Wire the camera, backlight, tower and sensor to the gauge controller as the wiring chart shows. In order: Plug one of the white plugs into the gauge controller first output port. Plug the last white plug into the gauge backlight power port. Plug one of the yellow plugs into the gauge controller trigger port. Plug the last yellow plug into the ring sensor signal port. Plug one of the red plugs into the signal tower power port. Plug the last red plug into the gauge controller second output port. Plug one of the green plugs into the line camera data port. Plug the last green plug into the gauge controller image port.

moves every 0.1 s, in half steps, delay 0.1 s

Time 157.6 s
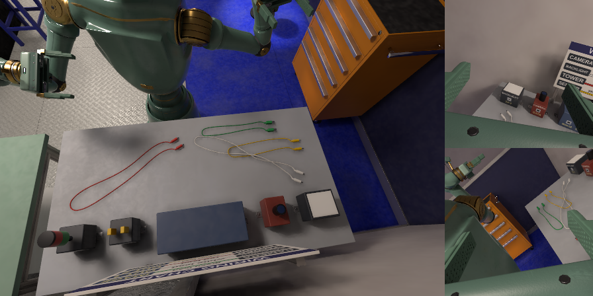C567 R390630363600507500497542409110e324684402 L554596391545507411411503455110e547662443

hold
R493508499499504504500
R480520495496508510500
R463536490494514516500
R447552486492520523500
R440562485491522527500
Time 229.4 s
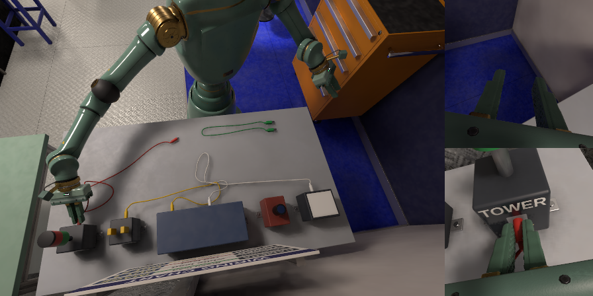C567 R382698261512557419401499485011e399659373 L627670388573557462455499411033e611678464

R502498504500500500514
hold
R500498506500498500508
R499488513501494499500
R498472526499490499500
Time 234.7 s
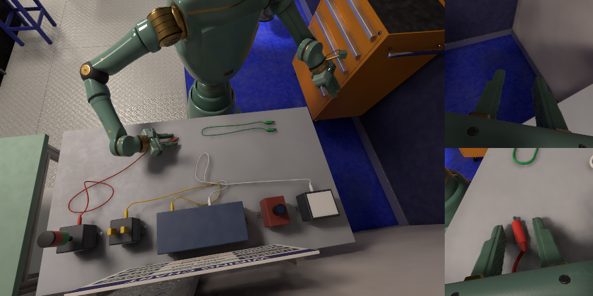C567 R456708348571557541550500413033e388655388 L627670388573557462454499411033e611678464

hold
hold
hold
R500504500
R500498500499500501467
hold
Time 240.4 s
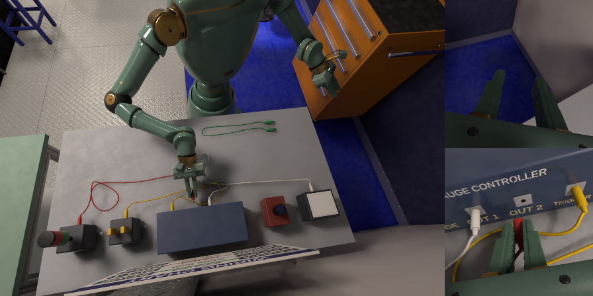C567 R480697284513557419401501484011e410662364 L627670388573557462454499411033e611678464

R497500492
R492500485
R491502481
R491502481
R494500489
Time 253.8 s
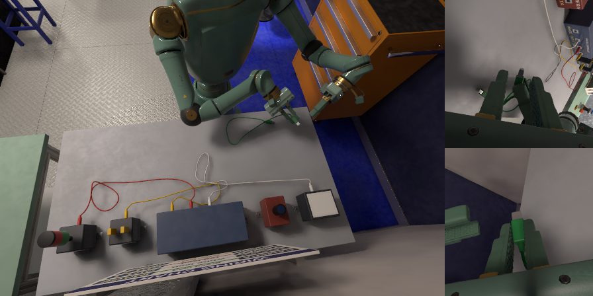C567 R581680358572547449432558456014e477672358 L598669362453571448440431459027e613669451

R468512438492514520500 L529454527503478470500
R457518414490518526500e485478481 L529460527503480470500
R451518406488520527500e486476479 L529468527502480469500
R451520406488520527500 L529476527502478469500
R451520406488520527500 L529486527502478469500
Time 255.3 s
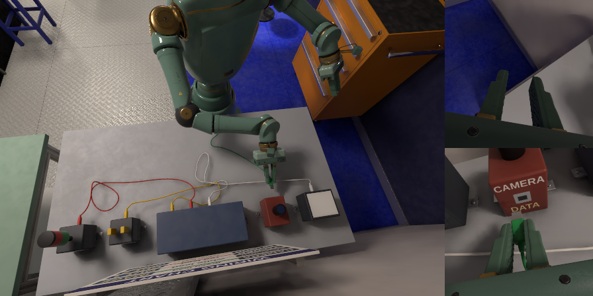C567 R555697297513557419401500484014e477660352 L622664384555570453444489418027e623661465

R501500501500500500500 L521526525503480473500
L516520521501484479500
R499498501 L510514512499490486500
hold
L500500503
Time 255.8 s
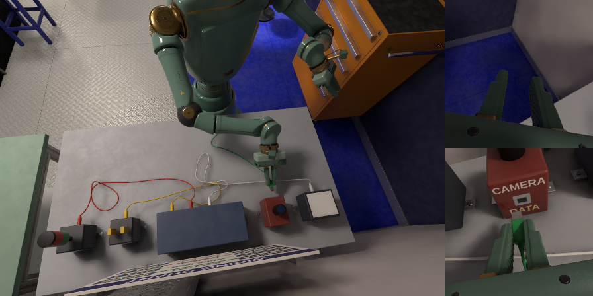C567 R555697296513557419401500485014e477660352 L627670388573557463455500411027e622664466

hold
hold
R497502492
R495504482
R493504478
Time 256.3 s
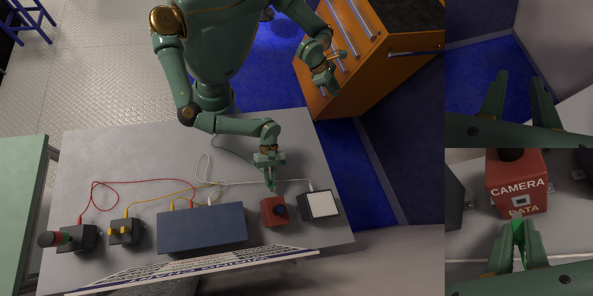C567 R554698294512557419401500485014e477660351 L627670389573557463455500411027e622664466

R494504480
R497502489
hold
hold
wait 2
R498502496
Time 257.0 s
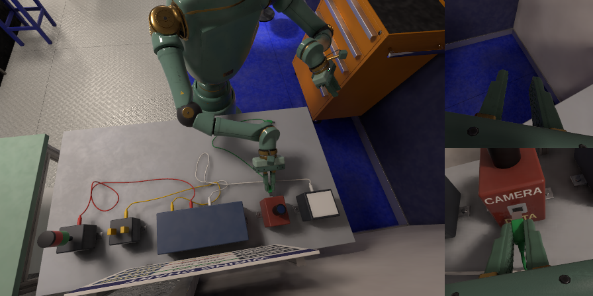C567 R554699291513557419401500485014e477660351 L627670389573557463455500411027e622664466

R500504492
R501504490
R501504490
R500502489
R500498489
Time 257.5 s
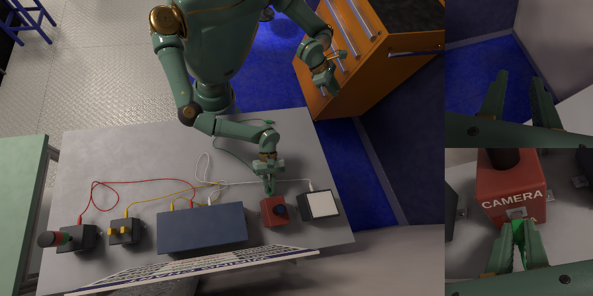C567 R554700289512557419401500485014e478659351 L627670389573557463455500411027e622664466

R501498490
hold
hold
hold
R500498492
R501498484
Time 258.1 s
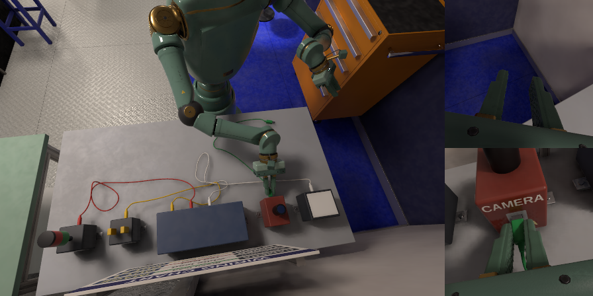C567 R554700288512558419401500485014e479659351 L627669389573557463455500411027e622664466

R502498480
R502498480
R502500483
hold
R500498494
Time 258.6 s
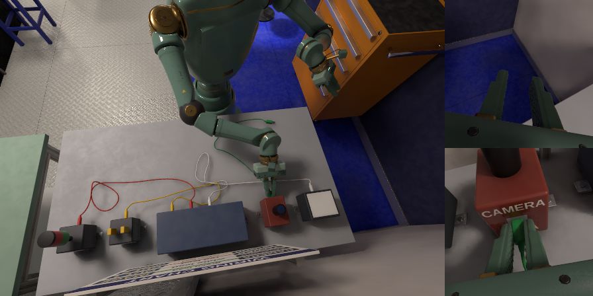C567 R554700286512558419401500485014e480658351 L627669389573557463455500411027e622664467

R499498501
R499498504
L499498501
hold
hold
R497498503500500500504 L495504493503498508500
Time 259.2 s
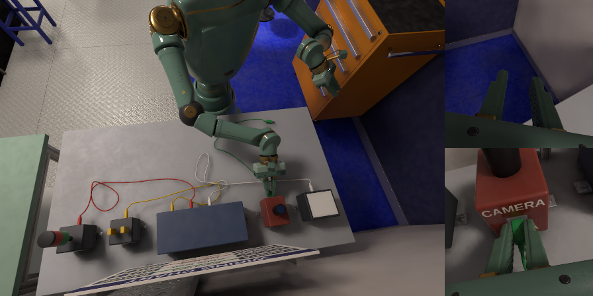C567 R554700286513557419401500485014e479658351 L627670388573557463455500411027e622664466

R497498503500500500510 L491510486506498517500
R499498504500500500509 L486514479509496525500
R500498503500500500509 L481520474513496531503e491492459
R499492507500502500500 L476524470513496533500e504468460
R496480516 L473524473511494535500e511452467
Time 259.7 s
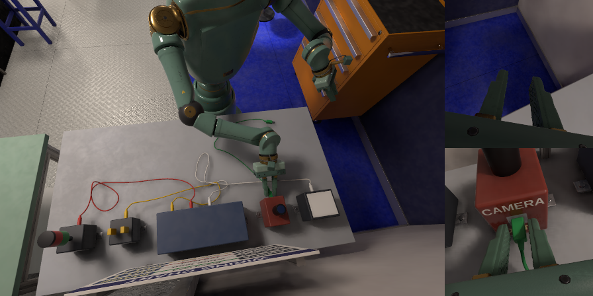C567 R554700287513557419401500485033e479659351 L624674383561574470458498409030e620662457

R490462532500502500500 L471520476513494536500e510448468
R482448546500502500500 L465520476513494536500e502460466
R465444549500504500500 L461522475513494536500
R448446547e451502488 L455524475513492536503
R430452544500506500500e440502488 L447526478511492535500
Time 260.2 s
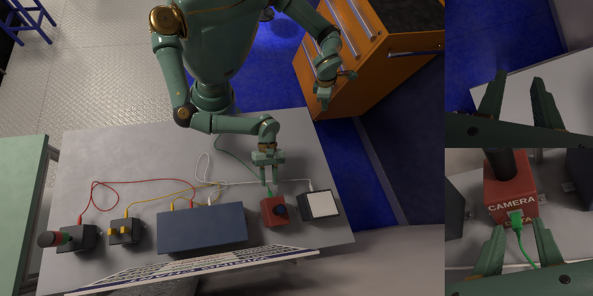C567 R549688297511557419401500487033e469659349 L615681376534593484465497407030e619653447

R417456540 L436526481511492535500
R412458539501506501500 L419530485513490533500
R412458536501508501500 L405532488511488529500
R412458536501508501500 L397532497508488524500
R415460536501508501500 L394528506506490517500e472518474
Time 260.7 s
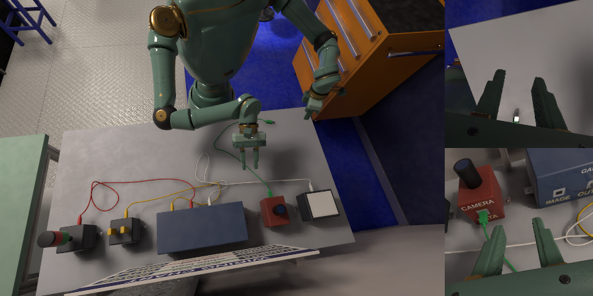C567 R527676308508557418400500491033e451661348 L594689371506600496475498403033e613654438

R429466530 L393526513505490510500e471518476
R448476520499504501500 L399524515504490504500e472514477
R472488510 L417520513503492503500
R492496503 L440514509501496501500
L469506507
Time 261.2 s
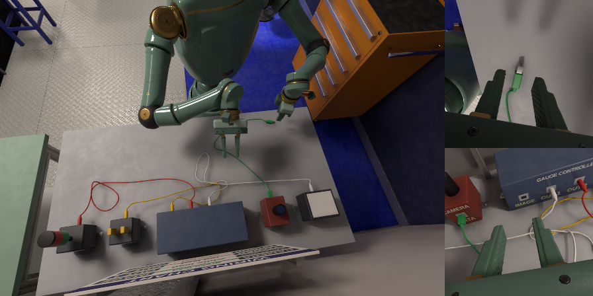C567 R513669314505557418400500494033e443661349 L569696374500600500484500401033e606657433

hold
R499498501
L500500500
L501504499
L515528495
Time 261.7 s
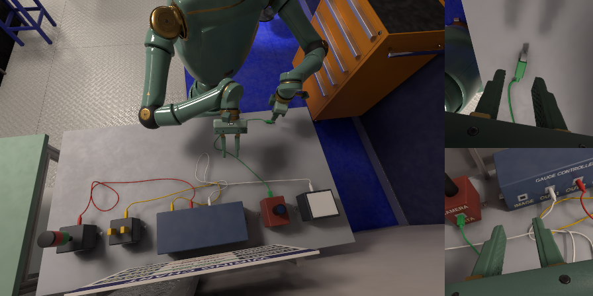C567 R513669314505557418400500494033e444661349 L566696375500600500484500401033e606658433

L528554490
L527562492
L514552497
L504536498
L500524500497500500500
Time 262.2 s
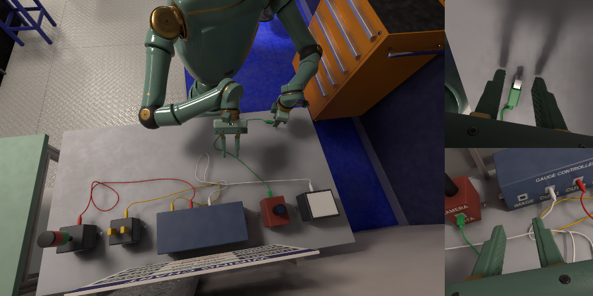C567 R513669314505557418400500494033e444661349 L571710373500600501484501401033e603667436

hold
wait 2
R500500500
hold
L500502500
L500498500500500500467
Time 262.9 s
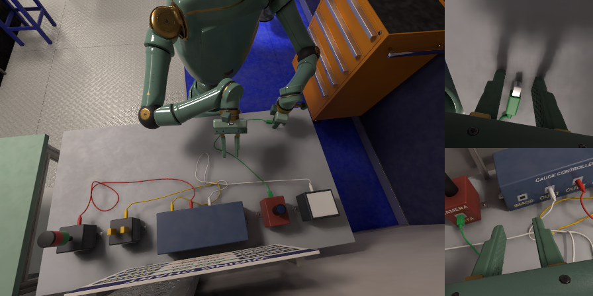C567 R513669314505557418400500494033e444661349 L571711373500600500483500401033e603667437

Le497506500
hold
L499498501
hold
hold
R516500518503496494500 L500484500496504504500
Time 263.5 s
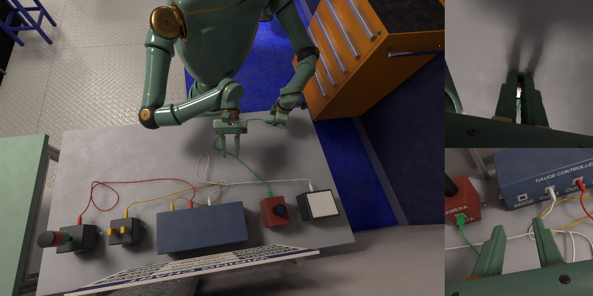C567 R513669314505557418400500494033e444661349 L571711373500600500483500401007e602668437

R537500537505492488500 L499468499492508506500
R557500559506486481500 L505452494485514510500
R574500574508480477500 L511446488479520514500
R580500582507478474500 L515448484475522515500
R581498583509480476500 L519458482475522515500
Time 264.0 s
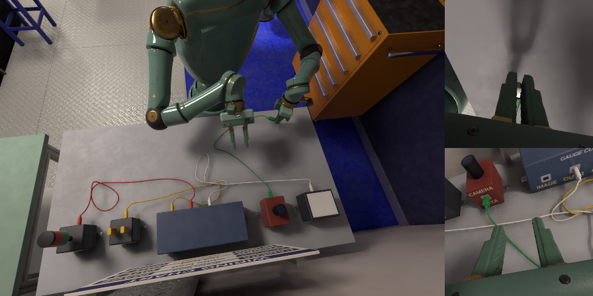C567 R527670327523559423403515483033e453666350 L573700371491599488472486405007e607667441

R580498582509480476500 L523466481474522517500
R580498582508480477500 L527468479474522517500
R578498580506482479500 L526468478475522515500e496518519
R578498583506482479500 L527468479475522515500e495516514
R577498582506482481500 L526468481475522515500e498514511
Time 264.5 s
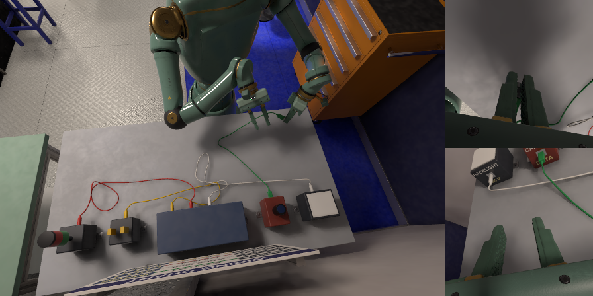C567 R549669349548557433412537469033e468670355 L579691365471591470457460419007e608671446

R579500576506484481500 L526468481475522515500
R581508553506482479500 L525468479475522515500
R579516529508480477500 L523468481475522515500
R560518506506482479500 L520472481475522515500
R537514493504486484500 L515476481475522515500
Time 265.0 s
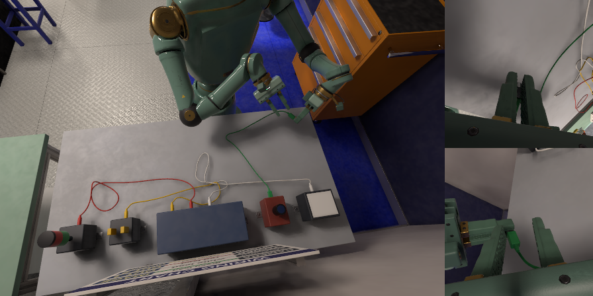C567 R571672363568550446427554459033e477670356 L586683360451577459450437441007e607673446

R517508491502492491500 L505484480475522515500
L495492479475522515500
L485502481479518514500
L482508484486512509500
L488506492492504503500
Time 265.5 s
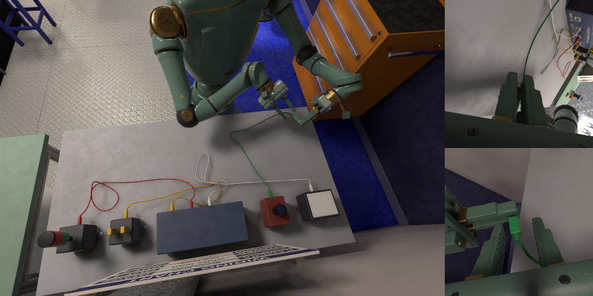C567 R574673362573546450432559456033e475669355 L586681354433560456451420465007e602674443

hold
L499498501500500500500
hold
hold
R510508495
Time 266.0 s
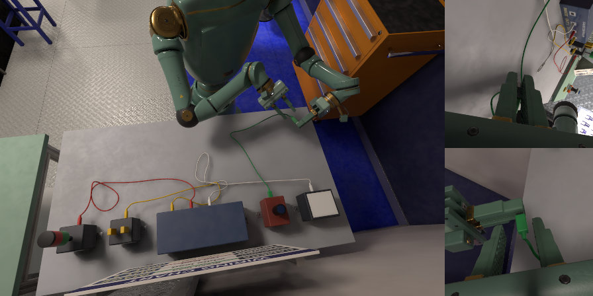C567 R574673362573546450432559456033e475669355 L585682354432558456451419468007e602675443

R521518492
R525522491
R522520491
R517516494
R514512497
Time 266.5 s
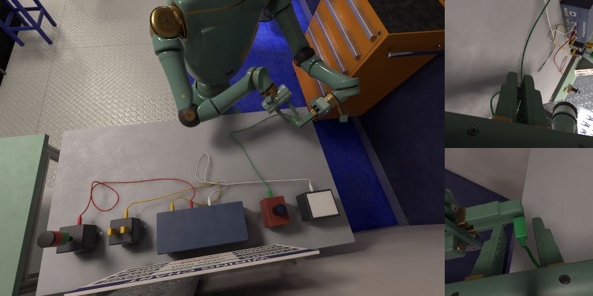C567 R579678359573546449432559456033e477669356 L585682354432559456451419468007e602675443

R508508500
R503502500
hold
R497498500499500501467
hold
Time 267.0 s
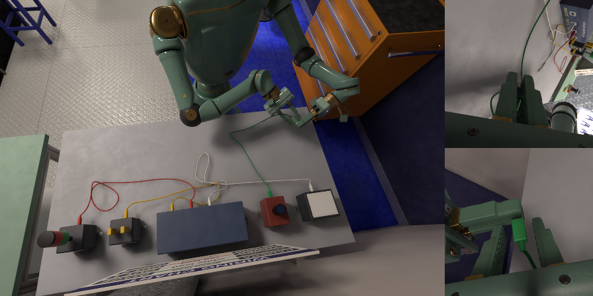C567 R581680359573546450432559456027e478669356 L584682354432559456451419468007e602675443

hold
hold
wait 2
L500500500500500500510
hold
L499498501500500500510
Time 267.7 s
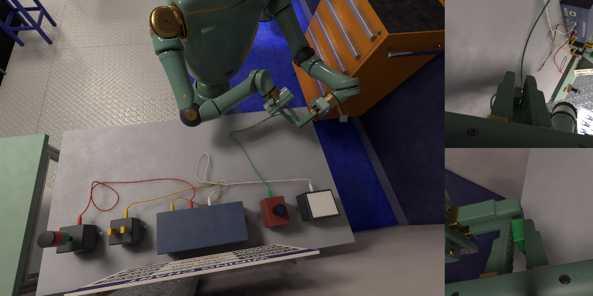C567 R581680359572547449432558456014e478669356 L585682353432558456451419468017e602675442

L499498501
L513490509500498494504
L535474521500492489500
L551456533501488482500
L557448539502484474500
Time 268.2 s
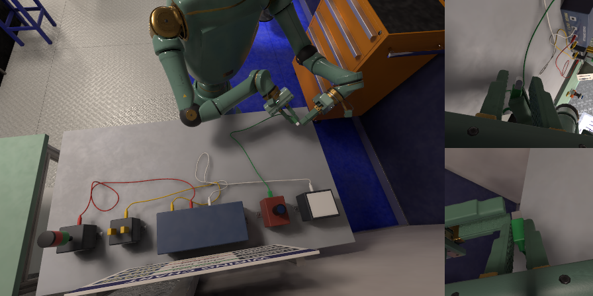C567 R581680359573547449432558456014e478669356 L591677357439564452447423465026e607673446

R493500496 L551446536502480472500
R481502485499502504500 L541450532502478472500e532474524
R460504466496506510500 L534452528503478470500
R437508442494512516500 L529454527502480469500
R422512428494514519500 L528460526502480469500
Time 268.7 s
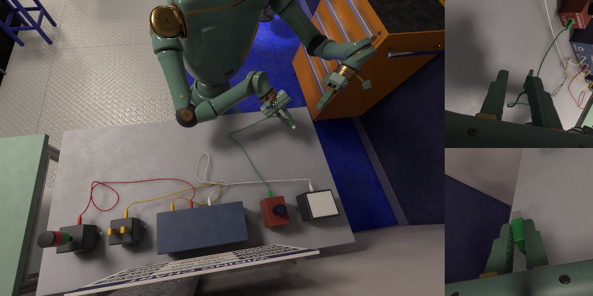C567 R573681352567550445426552458014e471668354 L603663366470577444436440452026e617665453

R416514425492514520500 L528466526502480469500
R415514427492516520500e440480477 L529474527502478469500
R416512425492516520500 L529486527503478470500
R415514424492514520500 L529494527503478470500
R415514424494512519500 L528500526502480469500
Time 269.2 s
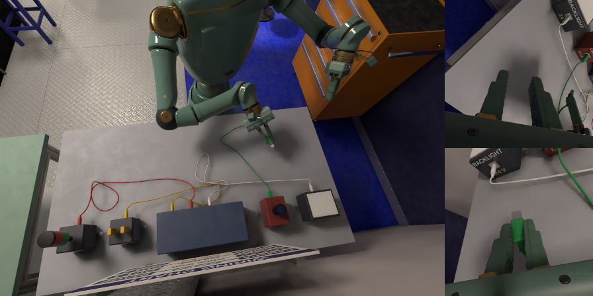C567 R550685332550556434413535465014e454663349 L611657373505582443433460438026e623658458

R415514427494512519500 L528506526502480469500e506498514
R418514427494512516500 L528510526502478469500e502502513
R419516428494512516500 L528516526503478470500e503502514
R418518430495510514500 L527518527503478470500e503506514
R421520429495510514500 L527522527502478469500
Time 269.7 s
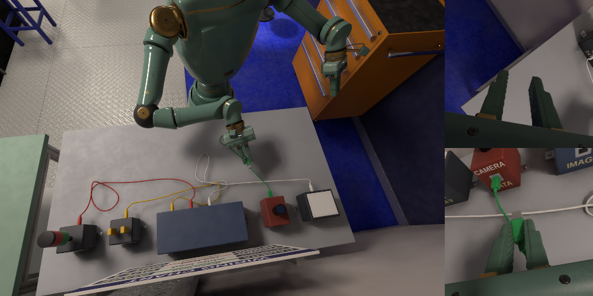C567 R528689312534559426406520473014e437657348 L619661380539576448438480424026e624659462

R426520426495510514500 L527524527502478469500
R441524426494512516500 L527528527502478469500
R462528429492514517500 L527530527502478469500
R481526438492512517500 L524528525503480473500
R494520456493510513500 L518520519502484480500
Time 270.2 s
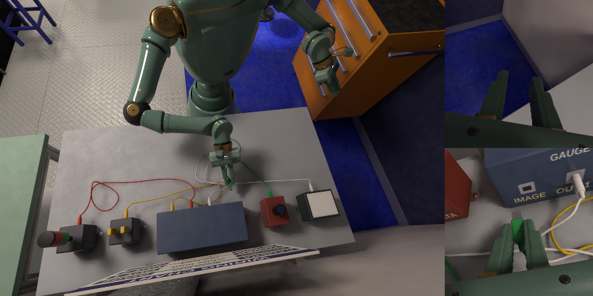C567 R514696293517558420402504482014e434655348 L626668387568561460451497413026e623663465

R500512476496506507500 L510512512501490487500
hold
R500498500499500501500
hold
R501500501
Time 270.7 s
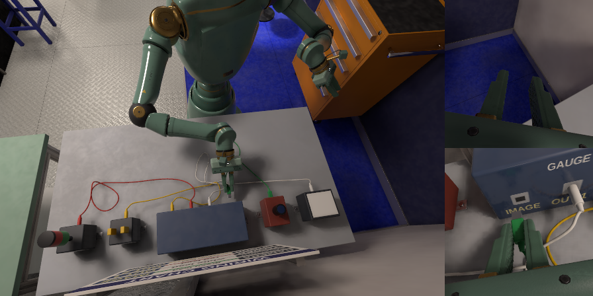C567 R514698290512557419401500485014e437656348 L627669388573557463455500411026e622664466

R500500497
R497500489
R495500482
R495500479
R495500485
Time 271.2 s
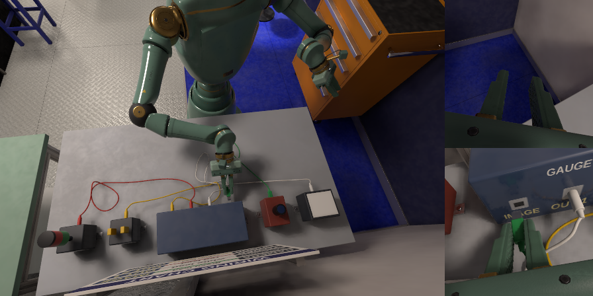C567 R513698286512557419401500485014e438656348 L627669388573557463455500411026e622664466

hold
hold
hold
R500500497
R501502493
R501504490
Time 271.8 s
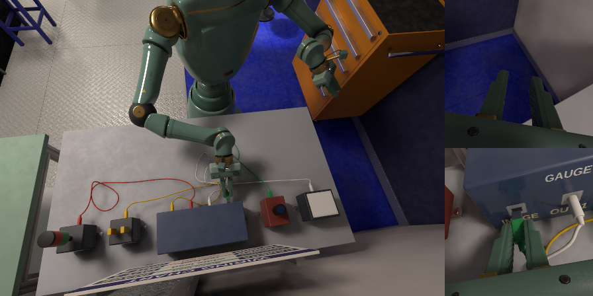C567 R513699285512557419401500485014e438656347 L627669388573557463455500411026e622664466

R501506490
R502502489
R502498489
hold
hold
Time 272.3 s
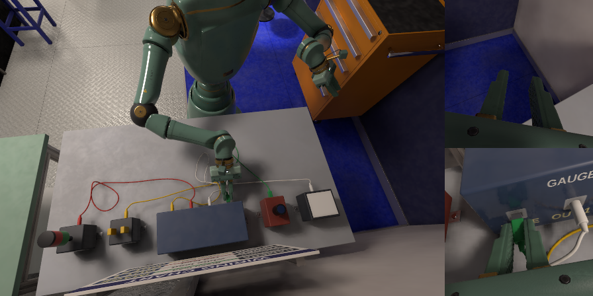C567 R513699282512557419401500485014e439656347 L627669388573557463455500411026e622664466

hold
hold
R502500491
R504498484
R504498481
R504500481
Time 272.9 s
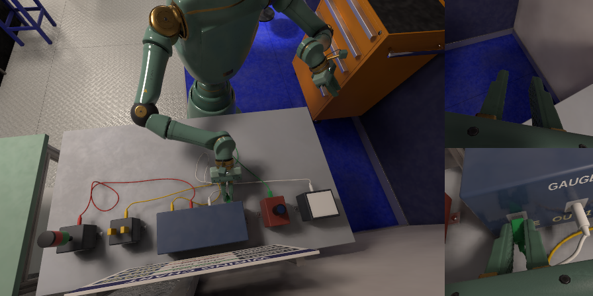C567 R513699281512558419401500485014e439655347 L627669389573557463455500411026e622664466

R504500484
hold
R500500497
R500498503
L500500500
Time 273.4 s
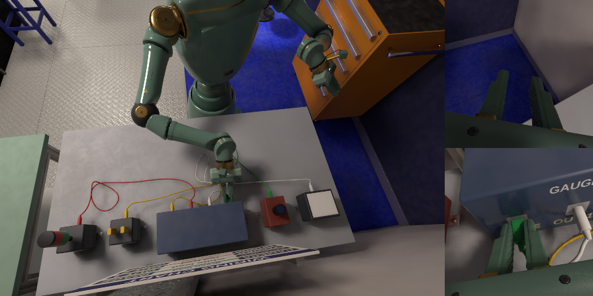C567 R514699281512557419401500485014e439656347 L627669388573558463455500411026e622664466

R502498504
hold
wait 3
R500498503500500500510
R500498503500500500507
hold
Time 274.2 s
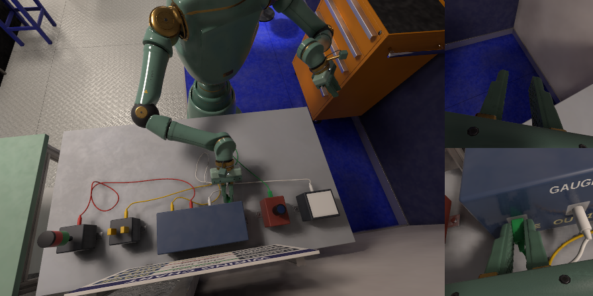C567 R514699281512557419401499485021e440656347 L627669388573557463455500411026e622664466

hold
R497498503500500500512
R499496504
R498484514
R496464531
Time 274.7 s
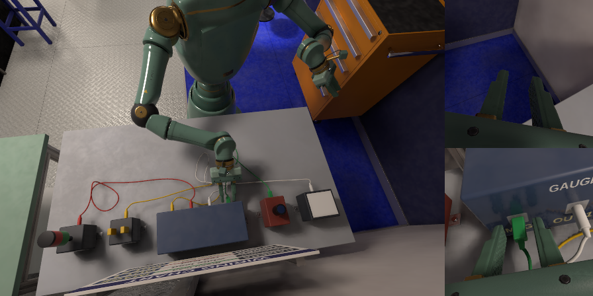C567 R514699282512557419401499485033e439655347 L627669388573557463455500411026e622664466

R493446543500500500504
R490438546e479476497
R490432546500500500508
R492426544
R494430538500500500505
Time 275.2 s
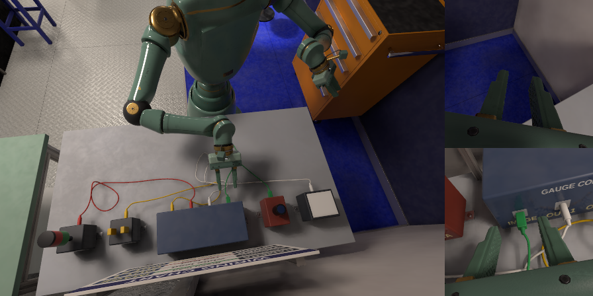C567 R512683293513557419401500485045e433650347 L627669388573557463455500411026e622664466

R495444528
R498464517
R499484507
hold
hold
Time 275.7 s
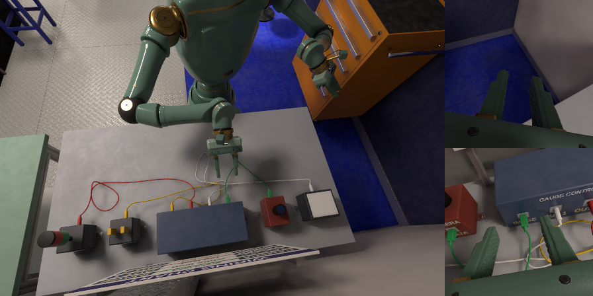C567 R511673298513557419401500484050e433647346 L627669388573557463455500411026e622664466

hold
R499498501
hold
hold
hold
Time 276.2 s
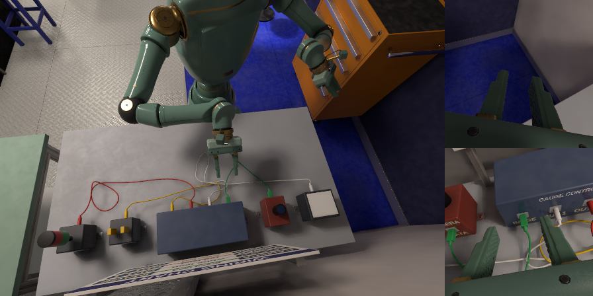C567 R511673298512557419401500485050e432647346 L627669388573557463455500411026e622664466

hold
hold
hold
hold
hold
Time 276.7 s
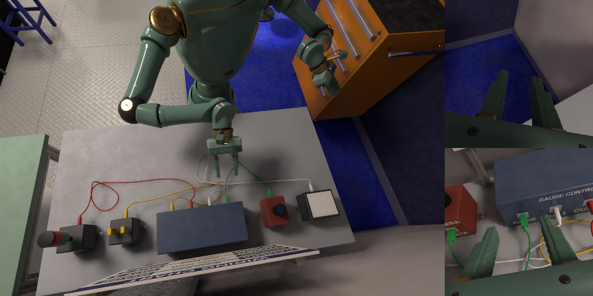C567 R511673298512557419401500485050e432647346 L627669388573557463455500411026e622664466

done
